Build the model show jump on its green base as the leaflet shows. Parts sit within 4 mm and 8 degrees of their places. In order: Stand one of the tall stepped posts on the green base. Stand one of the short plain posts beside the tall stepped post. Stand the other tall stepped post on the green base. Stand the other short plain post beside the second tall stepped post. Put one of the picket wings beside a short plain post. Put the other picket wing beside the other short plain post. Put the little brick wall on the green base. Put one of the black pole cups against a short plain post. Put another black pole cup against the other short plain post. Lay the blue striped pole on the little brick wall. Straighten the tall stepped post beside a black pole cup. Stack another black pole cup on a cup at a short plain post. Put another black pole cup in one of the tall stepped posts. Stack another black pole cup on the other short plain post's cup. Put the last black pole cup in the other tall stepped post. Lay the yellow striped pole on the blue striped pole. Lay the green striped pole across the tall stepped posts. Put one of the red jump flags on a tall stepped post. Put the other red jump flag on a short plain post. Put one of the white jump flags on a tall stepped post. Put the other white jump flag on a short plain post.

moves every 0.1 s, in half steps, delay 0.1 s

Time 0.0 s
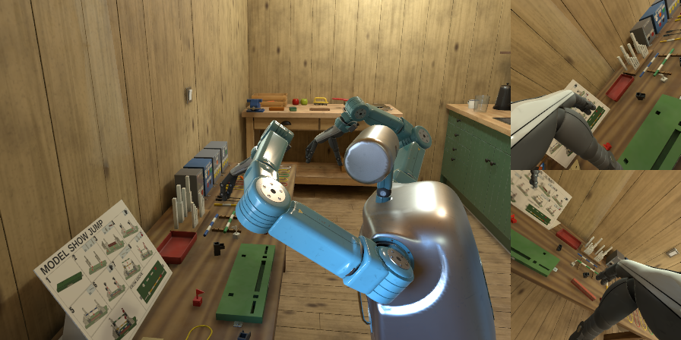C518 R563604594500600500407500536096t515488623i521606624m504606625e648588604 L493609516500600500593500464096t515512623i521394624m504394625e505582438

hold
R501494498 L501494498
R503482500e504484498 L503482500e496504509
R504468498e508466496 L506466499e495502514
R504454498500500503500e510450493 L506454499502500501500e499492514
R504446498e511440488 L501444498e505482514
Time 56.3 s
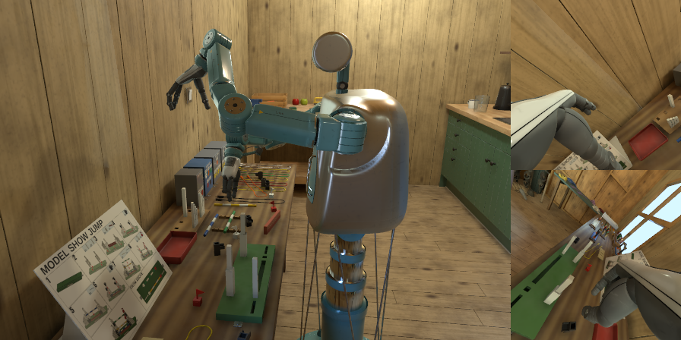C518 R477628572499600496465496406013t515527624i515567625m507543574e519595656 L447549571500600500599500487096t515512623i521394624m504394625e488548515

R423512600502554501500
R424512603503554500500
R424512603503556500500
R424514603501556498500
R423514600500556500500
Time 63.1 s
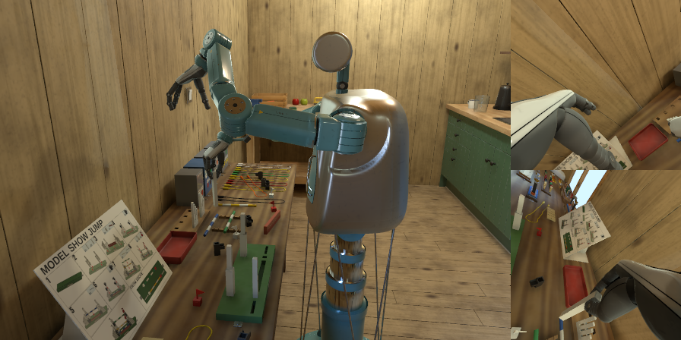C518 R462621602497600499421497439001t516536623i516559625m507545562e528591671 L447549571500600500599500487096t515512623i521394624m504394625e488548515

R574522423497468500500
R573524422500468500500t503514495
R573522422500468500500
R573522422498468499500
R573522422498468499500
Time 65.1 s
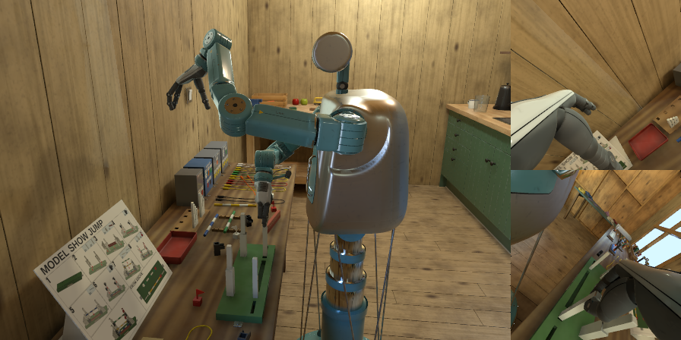C518 R507646554499600494485494401001t517536623i516559625m507545562e526609650 L447548571500600500599500487096t515512623i521394624m504394625e488548515

R500506500
R500508500
R500512500
R500512500
R500500500500500500500
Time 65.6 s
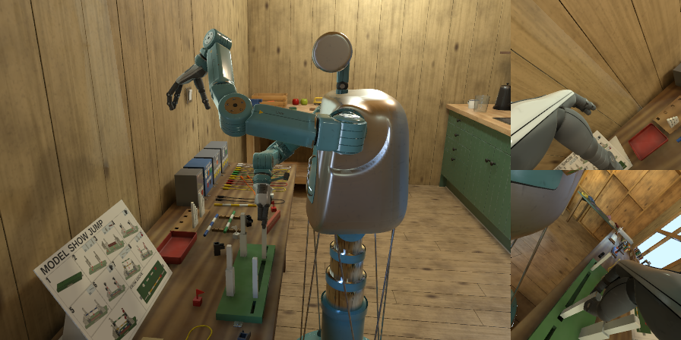C518 R507648554498600493488493401001t516535624i516559625m507545562e526608651 L447548571500600500599500487096t515512623i521394624m504394625e488548515

hold
hold
hold
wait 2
R502496501
R502492501
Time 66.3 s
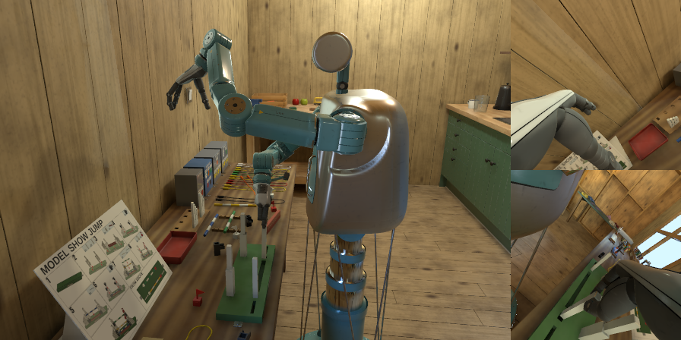C518 R507648554499600493488493401002t516535624i516558624m507545562e526608651 L447549571500600500599500487096t515512623i521394624m504394625e488548515

R500492500
hold
hold
hold
R498502499506498499500
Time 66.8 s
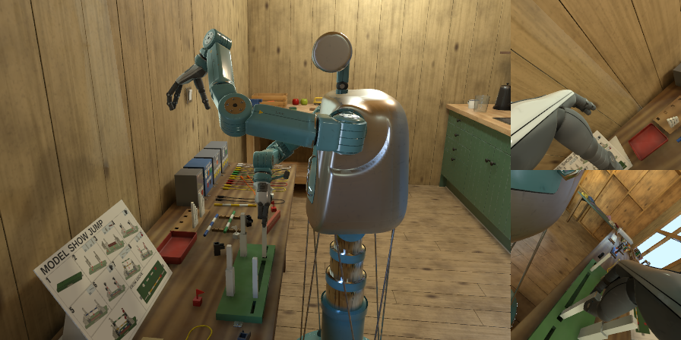C518 R507647554498600493488493401002t516535624i516558624m507545562e526608651 L447548571500600500599500487096t515512623i521394624m504394625e488548515

R500502497510496497500
R499502494510496497500
R500504497
R500508500
R500510500
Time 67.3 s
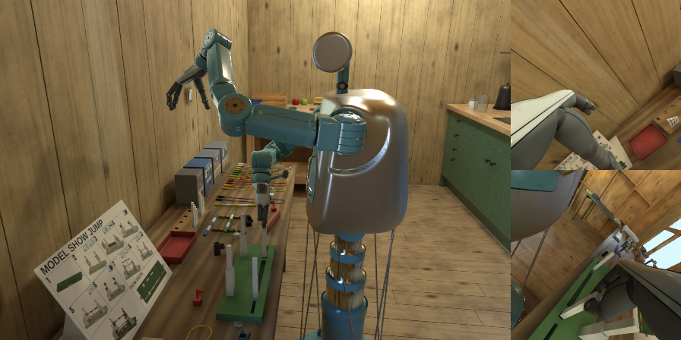C518 R507647554500600499490499400002t516535624i516558624m507545562e524607648 L447549571500600500599500487096t515512623i521394624m504394625e488548515

R500512500
R500512500
R500512500t500515495
R500512500
R500512500
